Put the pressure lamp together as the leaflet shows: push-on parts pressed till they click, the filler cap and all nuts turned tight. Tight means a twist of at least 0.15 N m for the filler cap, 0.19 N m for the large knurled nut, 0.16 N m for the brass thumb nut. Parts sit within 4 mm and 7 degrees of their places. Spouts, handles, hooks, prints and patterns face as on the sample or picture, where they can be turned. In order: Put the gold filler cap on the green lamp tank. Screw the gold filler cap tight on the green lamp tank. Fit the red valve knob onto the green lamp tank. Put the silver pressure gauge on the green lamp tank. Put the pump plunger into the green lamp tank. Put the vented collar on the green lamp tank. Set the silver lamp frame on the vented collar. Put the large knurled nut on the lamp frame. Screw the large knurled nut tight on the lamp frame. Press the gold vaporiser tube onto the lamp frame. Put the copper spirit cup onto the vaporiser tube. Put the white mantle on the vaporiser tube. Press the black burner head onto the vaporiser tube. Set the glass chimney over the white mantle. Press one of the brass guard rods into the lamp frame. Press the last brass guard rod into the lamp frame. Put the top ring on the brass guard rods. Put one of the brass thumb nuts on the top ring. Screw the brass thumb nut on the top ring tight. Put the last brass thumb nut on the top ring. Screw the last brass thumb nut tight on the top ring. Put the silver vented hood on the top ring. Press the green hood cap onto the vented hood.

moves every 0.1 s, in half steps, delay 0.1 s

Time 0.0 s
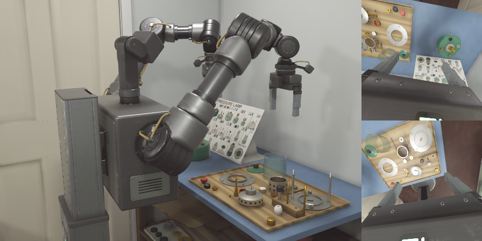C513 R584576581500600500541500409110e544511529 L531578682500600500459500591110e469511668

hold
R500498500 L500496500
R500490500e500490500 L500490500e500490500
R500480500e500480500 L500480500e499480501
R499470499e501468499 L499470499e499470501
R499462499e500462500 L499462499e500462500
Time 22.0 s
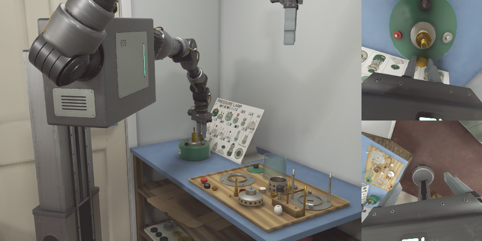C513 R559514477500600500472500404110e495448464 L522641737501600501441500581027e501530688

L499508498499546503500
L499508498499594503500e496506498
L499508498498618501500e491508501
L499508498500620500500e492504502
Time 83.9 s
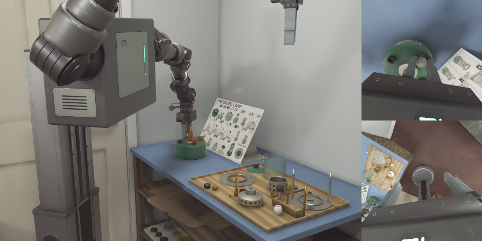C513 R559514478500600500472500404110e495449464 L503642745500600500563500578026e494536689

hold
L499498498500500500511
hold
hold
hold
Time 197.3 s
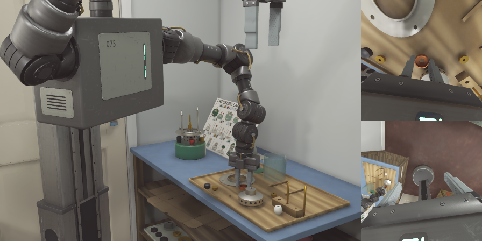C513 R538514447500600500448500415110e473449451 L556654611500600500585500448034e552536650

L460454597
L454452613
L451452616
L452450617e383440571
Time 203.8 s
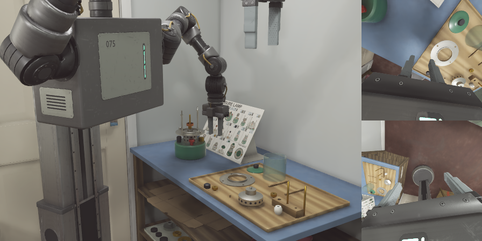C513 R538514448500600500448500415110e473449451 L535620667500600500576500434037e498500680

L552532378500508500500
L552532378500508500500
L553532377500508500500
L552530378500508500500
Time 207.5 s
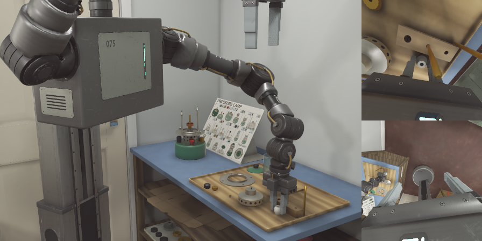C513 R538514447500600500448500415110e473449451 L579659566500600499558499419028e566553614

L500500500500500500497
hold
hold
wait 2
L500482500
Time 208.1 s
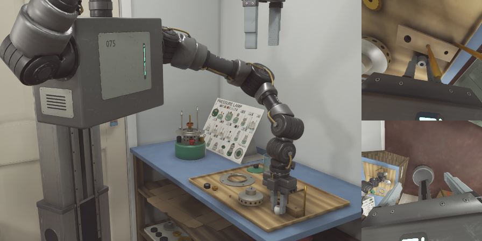C513 R538514447500600500448500415110e473449451 L579659566500600499558499419026e566553614

L499462501
L497442509
L491436521
L479444549
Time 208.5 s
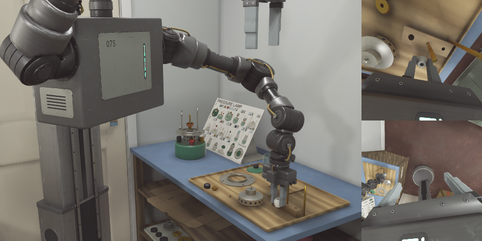C513 R538514447500600500448500415110e473449451 L578649568500600499558499419026e567547619

L465460577
L456468602
L452470612
L448468619
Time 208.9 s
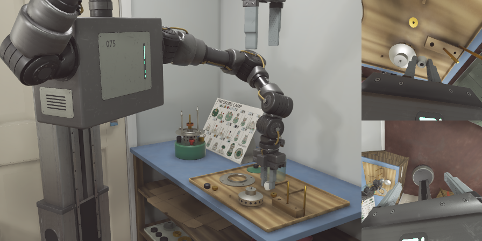C513 R538514447500600500448500415110e473449451 L572642584500600499558499419026e562542633

L445468619
L447466617
L448468616
L448468616
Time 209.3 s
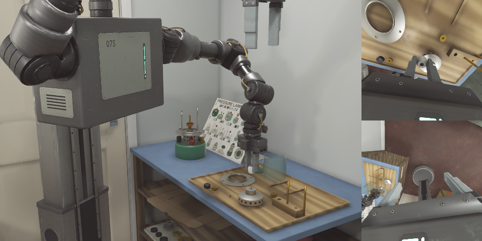C513 R538514448500600500448500415110e473449451 L561636608500600499558499419026e549532654

L447468617
L448468619
L449468617e402436556
L448468616e397442548
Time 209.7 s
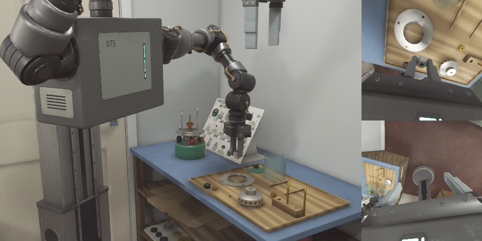C513 R538514448500600500448500415110e473449451 L550629632500600499558499419026e530519670

L449468615
L448468616
L448466619
L449466617
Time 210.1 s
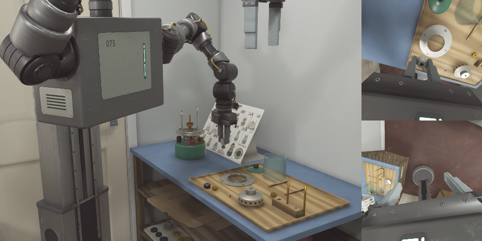C513 R538514448500600500448500415110e473449450 L540623656500600499558499419026e509506678

L449466617e425458506
L448468616e431466503
L449468617e442470500
L449468617e453472497
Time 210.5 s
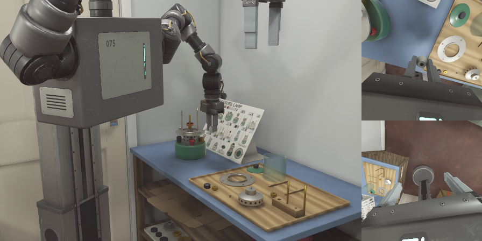C513 R538514447500600500448500415110e473449450 L529616680500600499558499418026e493497680

L449468617e465478497
L447468617e473484496
L448468616503502500500e484492499
L449468615e492500500
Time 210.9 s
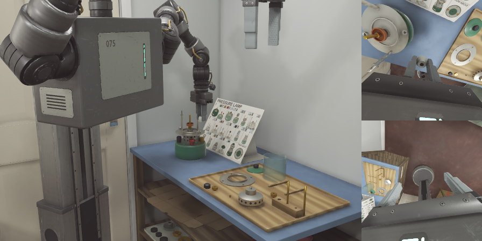C513 R538514448500600500448500415110e473449451 L517608707500600499558499418026e485492679

L452468612e500508503
L459474596e506516506
L467482576
L477498550
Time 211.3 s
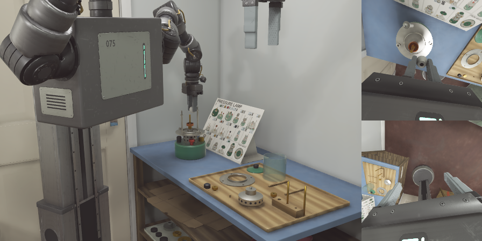C513 R538514448500600500448500415110e473449451 L509603726500600499557499418026e485493680

L488512527
L497514509
L500506503
hold
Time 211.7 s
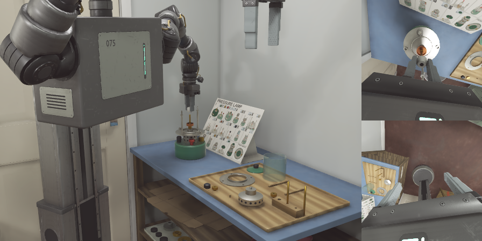C513 R538514448500600500448500415110e473449450 L507605731500600500557500418026e486497681

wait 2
L500510500
L500522500
L500530500
L500532500
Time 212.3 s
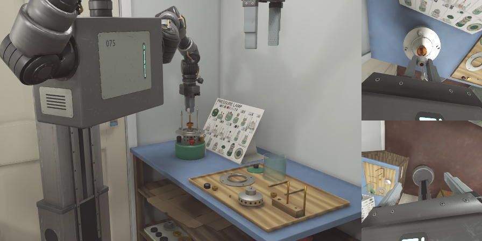C513 R538514447500600500448500415110e473449450 L507607731500600500557500418026e486499681

L500536500
L499538499
L499532499
L500524500
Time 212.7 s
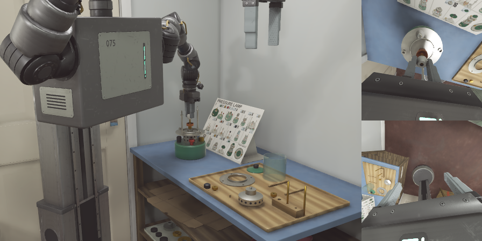C513 R538514448500600500448500415110e473449450 L507615731500600500557500418026e487505682

L500512500
hold
hold
hold
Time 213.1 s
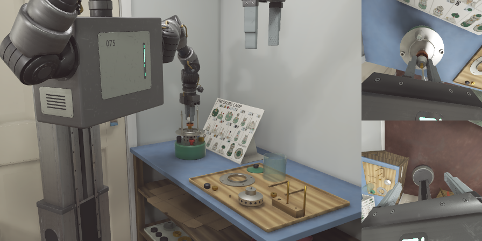C513 R538514447500600500448500415110e473449450 L507617731500600500557500418026e488508682

L500502500499500501510
hold
hold
hold
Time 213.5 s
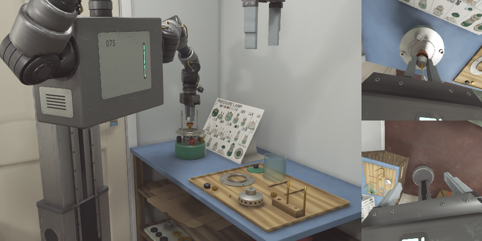C513 R538514447500600500448500415110e473449450 L507617731499600499557500418026e488508682

hold
hold
L500498500
L500480500
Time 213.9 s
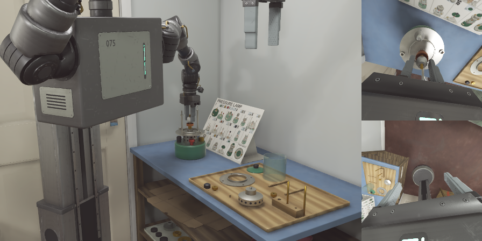C513 R538514448500600500448500415110e473449450 L507618731499600499557500418036e488508682

L499460499
L499440499
L498428496499502499500
L501428490499504499500
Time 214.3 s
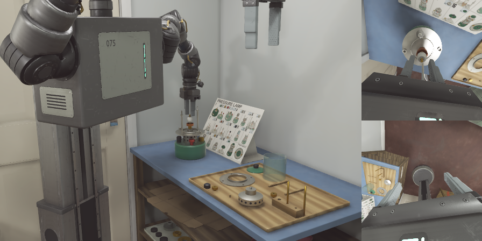C513 R538514448500600500448500415110e473449450 L507609731499600499557500418036e488502681

L501438482500506500500
L506472459500510500500
L508506436500512500500
L513536411499512499500e476490496
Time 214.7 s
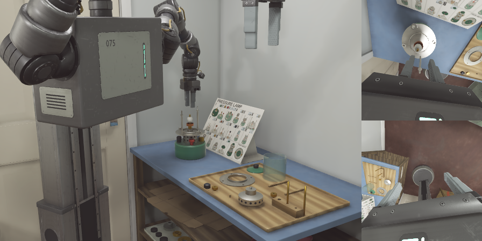C513 R538514447500600500448500415110e473449450 L508600723499600500552500414036e484489678

L516552393500514500500e479500499
L517558384500516500500
L515560379500516500500
L515558379499516499500
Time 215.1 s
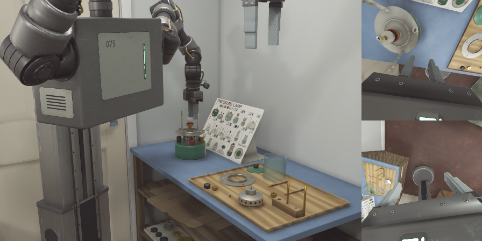C513 R538514448500600500448500415110e473449451 L511610703499600500543500410036e482490678

L517558381499516499500
L517560378499516501500
L517560378499516501500e546550510
L517560378500516500500e553558508
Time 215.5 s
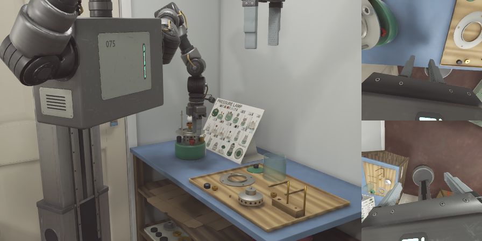C513 R538514447500600500448500415110e473449451 L514623679499600500533500406036e486495680

L518560379500516500500e568564504
L517560381500516500500
L517558381500516500500e613566483
L517556381500516500500e650566458
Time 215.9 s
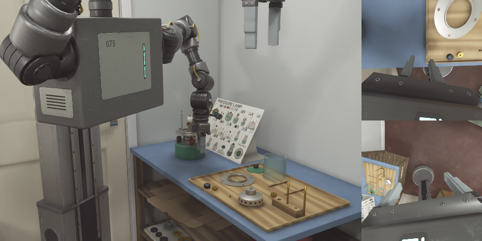C513 R538514448500600500448500415110e473449451 L518635654500600500522500402036e500508681

L518556382500516500500e657572442
L514556389499516501500e633578436
L510550405499514501500e596576439
L507544438e557560457
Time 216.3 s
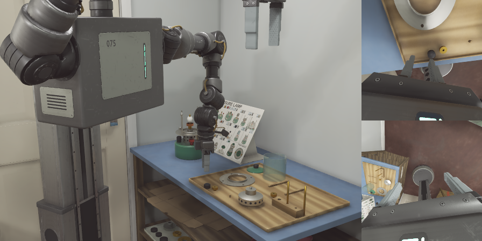C513 R539514447500600500448500415110e473449450 L522648629499600500510500400036e534527667

L501538467499506499500e530548471
L497522492
hold
L501500501
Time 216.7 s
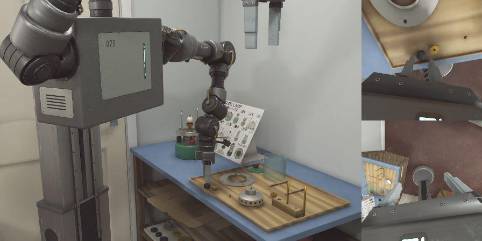C513 R538514448500600500448500415110e473449451 L521653625500600499507499400036e538533663

hold
hold
L501508501
L503516503503500500500
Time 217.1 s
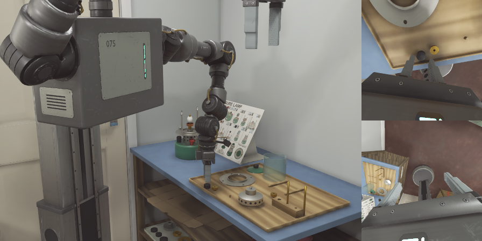C513 R538514447500600500448500415110e473449451 L522653625500600499507499400036e538533664

hold
L500506500
L500510500
L500518500
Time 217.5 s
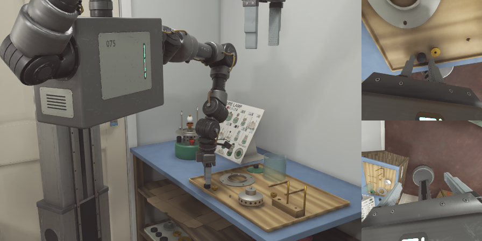C513 R538514447500600500448500415110e473449451 L522656625500600501507501400036e539535662

L500522500
L499522499
L500516500
L500508500
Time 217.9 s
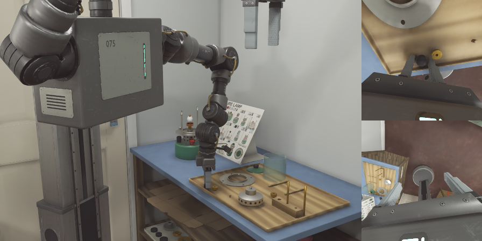C513 R538514448500600500448500415110e473449451 L522660625500600501507501400036e541538660

hold
hold
L500498500500500500464
hold
hold
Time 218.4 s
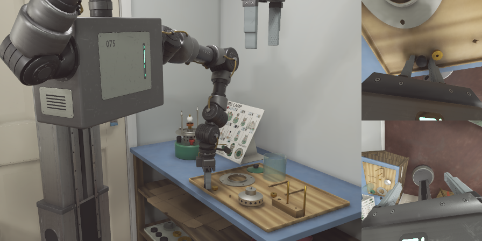C513 R538514447500600500448500415110e473449451 L522660625500600501507501400036e541539660

hold
hold
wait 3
L499482499
L499464501
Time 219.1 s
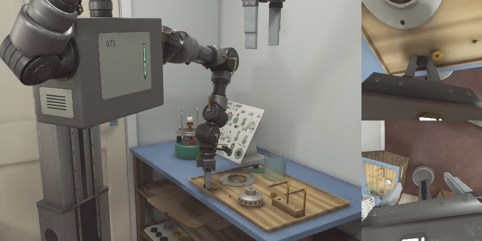C513 R538514448500600500448500415110e473449451 L522660625500600501507501400026e541539660

L498452517
L494450538
L489450567
L485448591
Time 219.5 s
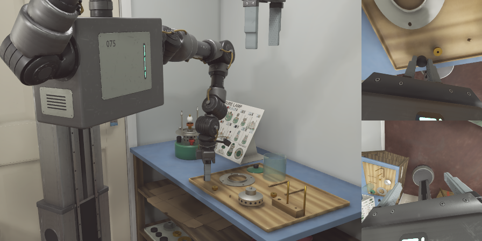C513 R538514447500600500448500415110e473449451 L522652628500600501507501400026e536530665

L485446609
L485446615e419410539
L483444619e419412530
L483444616
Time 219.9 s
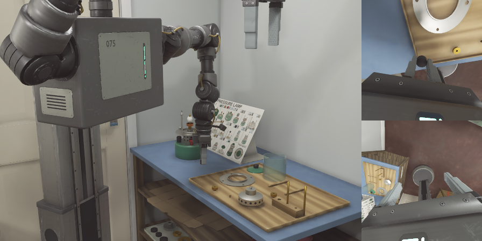C513 R538514448500600500448500415110e473449451 L519641649499600501507501400026e522513674

L483442616
L485444615
L483444616500502500500
L483444616
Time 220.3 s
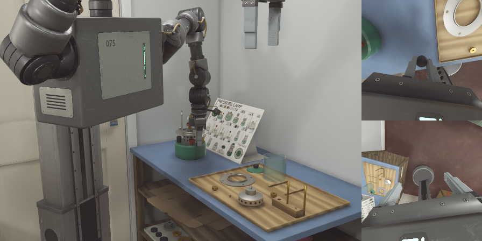C513 R538514447500600500448500415110e473449450 L515628676500600500507500400026e506494677

L483444619
L483444619e469472498
L483444616e473482499
L483444616e480490501
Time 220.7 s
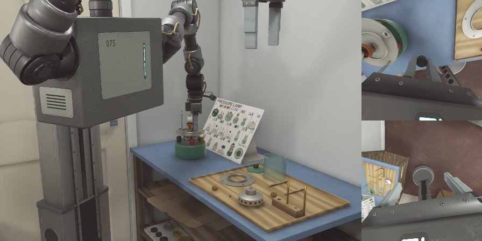C513 R538514448500600500448500415110e473449450 L512618698500600500506500400026e501489676

L485444612e486500503
L486450605
L487460589
L492474570
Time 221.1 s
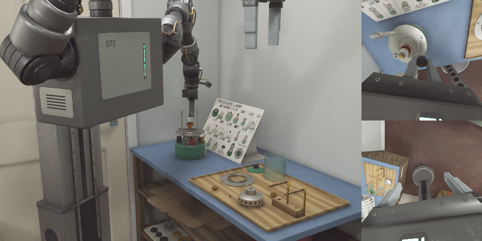C513 R538514448500600500448500415110e473449451 L509607721500600500506500400026e498488677

L495498543
L498516523
L499518507
hold
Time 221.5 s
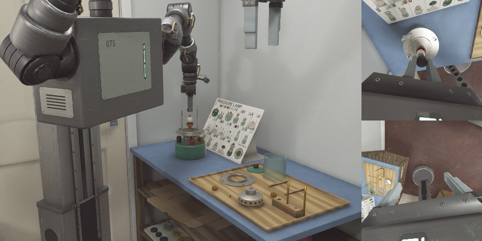C513 R538514448500600500448500415110e473449451 L508605731500600500506500400026e497494678

hold
hold
hold
hold
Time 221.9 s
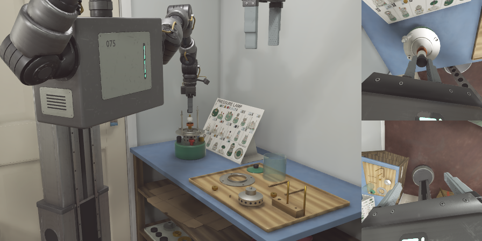C513 R538514448500600500448500415110e473449451 L508606731500600500506500400026e497495679

L500510500
L499522501
L500530500
L500530500
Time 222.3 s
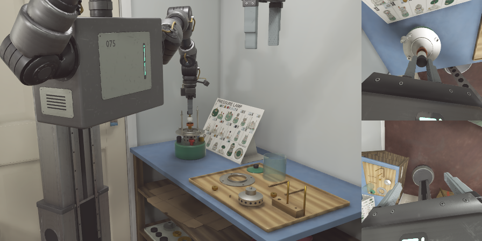C513 R538514447500600500448500415110e473449451 L507609731500600500506500400026e497496679

L499532499
L500540500e490532507
L500540500e490528507
Le497524506
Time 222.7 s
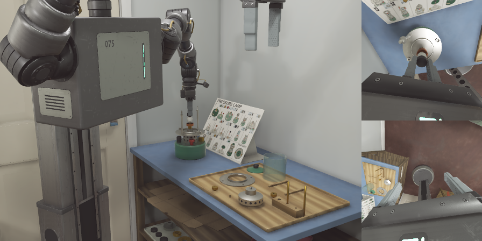C513 R538514445500600501448501415110e473449450 L507611731500600502506502400026e496499680

hold
R503498508 L502508510500500500500
hold
hold
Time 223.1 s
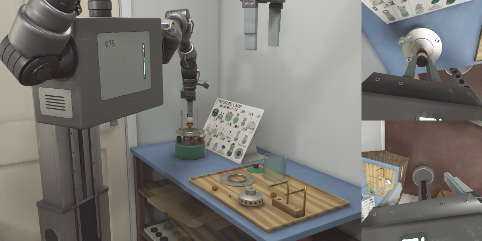C513 R538514447500600501448500415110e473449450 L507611732500600501506501400026e496500680

hold
hold
L500506503
hold
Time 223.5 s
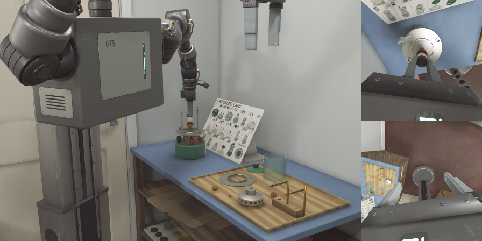C513 R538514447500600500448500415110e473449450 L507611732500600501507501400026e496500680

L501502501
hold
L500498500
L500490500
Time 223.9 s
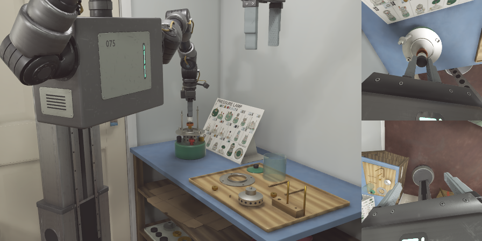C513 R538514447500600500448500415110e473449450 L507611732500600501507501400026e496499680

L500480500
L500470500
L496464499
hold
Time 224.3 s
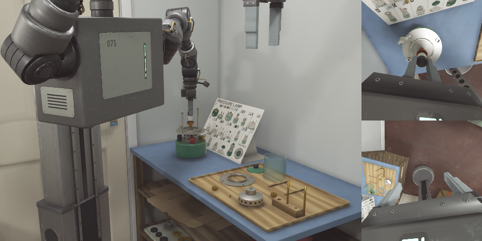C513 R539514449500600500448500415110e473449450 L508609733500600501506501400026e496497680

hold
L499484499
hold
hold
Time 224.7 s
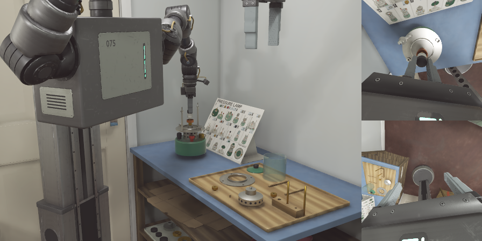C513 R538514448500600500448500415110e473449450 L508607732500600501506501400026e495495679

hold
hold
L497488494
L496486493
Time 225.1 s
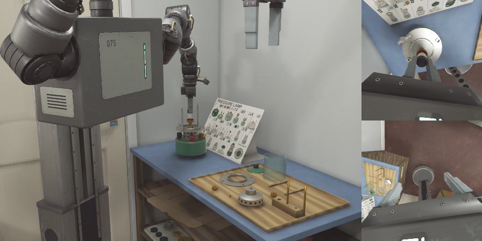C513 R538514448500600500448500415110e473449450 L508607733500600501506501400026e495495679

hold
hold
hold
L498500496
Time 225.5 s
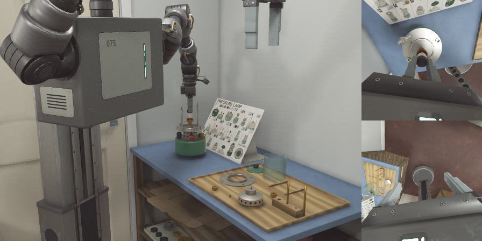C513 R538514448500600500448500415110e473449450 L508606732500600501506501400026e495494679

L498510496
L498514496
L499510499
L497506497
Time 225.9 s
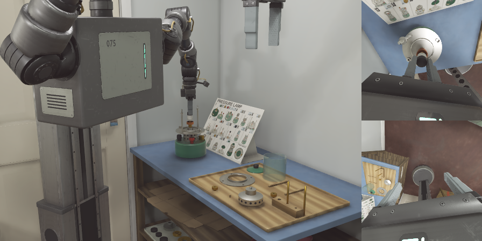C513 R538514448500600500448500415110e473449450 L508610732500600501506501400026e495497680

L498502496
hold
hold
hold
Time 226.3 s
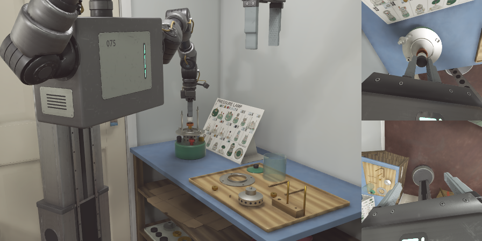C513 R538514448500600500448500415110e473449450 L507611732500600501506501400026e495498680

L499496499
hold
hold
L499502499500500500510
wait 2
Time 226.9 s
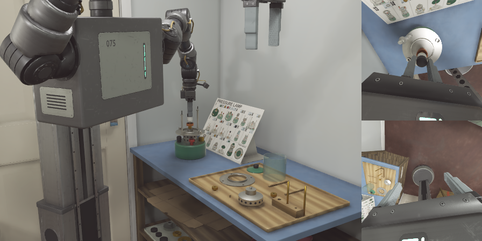C513 R538514447500600500448500415110e473449450 L507611732500600501507501400035e495499680

hold
L501492499
L501474499
L500452497
